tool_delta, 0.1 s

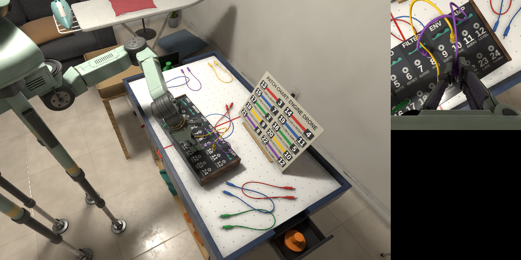R 6 814 572, 44 90 -1, -2 0 -100, 11. Base. Camera 1660, 0 78 63, 100 0 0

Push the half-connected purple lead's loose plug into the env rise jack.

R499500498500495500497 B500500500
